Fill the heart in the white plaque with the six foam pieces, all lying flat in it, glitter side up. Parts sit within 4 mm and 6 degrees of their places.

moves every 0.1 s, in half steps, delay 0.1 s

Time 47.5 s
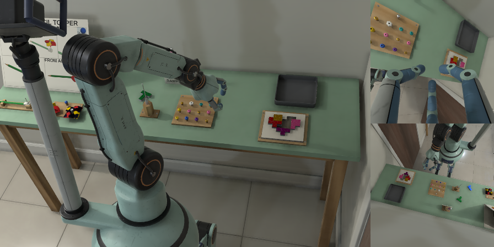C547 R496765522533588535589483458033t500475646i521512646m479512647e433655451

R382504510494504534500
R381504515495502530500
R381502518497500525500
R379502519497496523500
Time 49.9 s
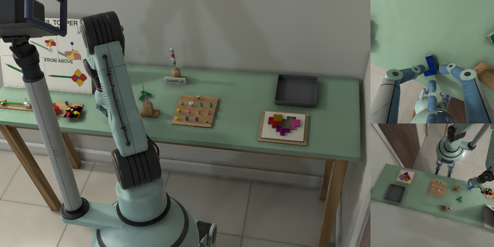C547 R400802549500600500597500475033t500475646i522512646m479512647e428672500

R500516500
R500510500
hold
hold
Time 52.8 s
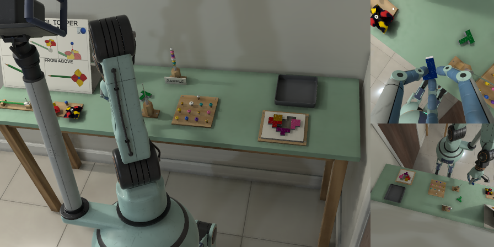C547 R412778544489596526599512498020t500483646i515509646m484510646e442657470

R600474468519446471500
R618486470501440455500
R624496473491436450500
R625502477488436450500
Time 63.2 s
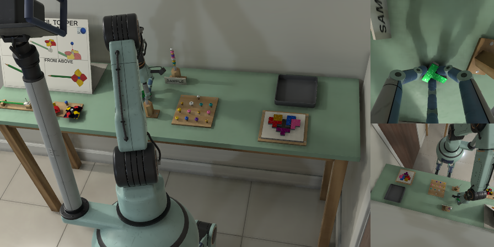C547 R427805579500600500442500419023t500480646i517510646m484509646e437684515

R500478500
R500474500
R500476500
R500480500
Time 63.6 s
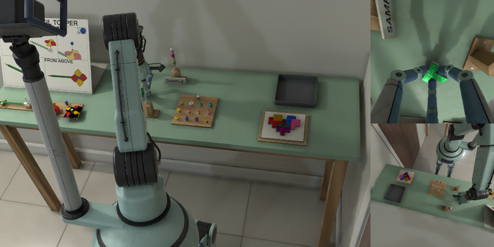C547 R427800579500600500441500419023t500480647i517510646m484509646e437682513

hold
R500498500
hold
hold
R504470499503500500500
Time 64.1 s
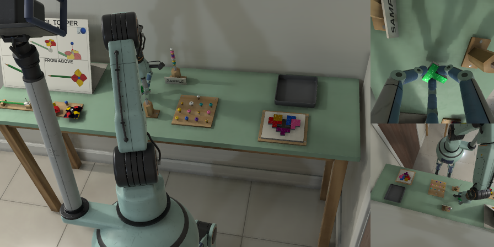C547 R427798579500600500442500419023t500480647i517510646m484509646e438681512

R513440496510502502500
R538430491528502503500
R567434483545502504500
R597444474555510502500
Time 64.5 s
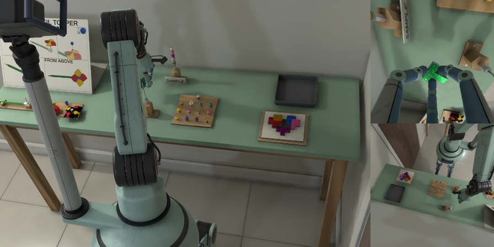C547 R433787579498599515441512420023t500480647i517510646m484509646e440673503

R617458465554522498500
R624476461534544503500
R624492459514562512500
R624500456503574517500
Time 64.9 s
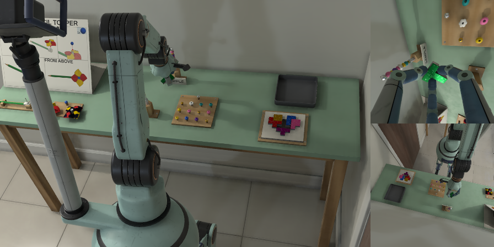C547 R458778571505589545423532444023t500480647i517510647m484509646e446662483

R621502453501578518500
R621502447504580518500
R621502444507580519500
R620502443507580519500
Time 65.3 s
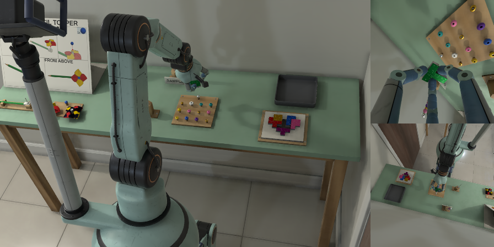C547 R484779560517589542402520497023t500480647i517510647m484509646e449660478

R619502441507580519500
R619502439508580517500
R619500436511580514500
R619500436514580512500
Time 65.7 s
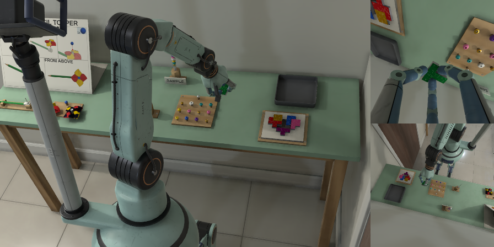C547 R509779547528589535415506553023t500480647i517510647m484509646e453660477

R617504437517578512500
R617510437510580519500
R619520439502582528500
R620538443491582542500
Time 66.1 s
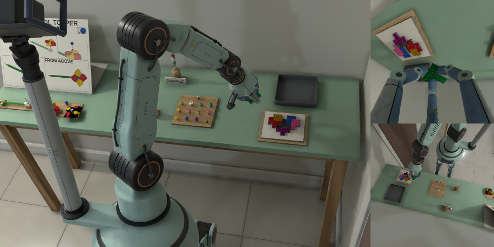C547 R534779533534591524460491591023t500480647i517510647m484509646e460662479

R613554450482580553500
R586562465481564549500
R556564477482544539500
R527554488488524522500
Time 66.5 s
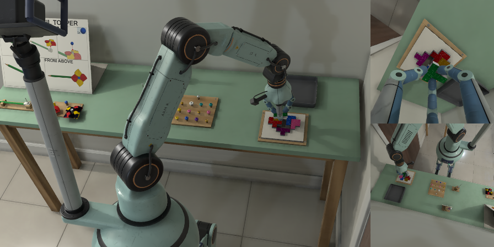C547 R554791523506600501514498599023t500480647i517510647m484509646e484676488

R509542497
R500524500
R500510500
R500504500
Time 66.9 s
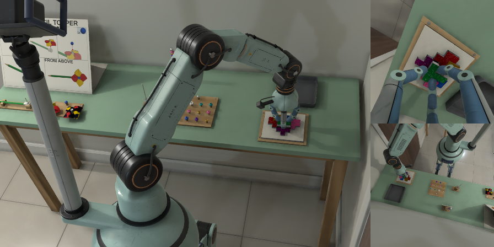C547 R556799521500600497520503598023t500480647i517510647m484509646e493685491

R499502501500500500500
hold
hold
R501502501
R501504501501500499500
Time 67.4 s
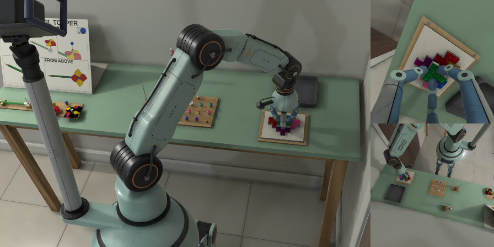C547 R556799521500600497520503598023t500480647i517510647m484509646e493685491

R499506501
R500506500
R500506500
R500504500
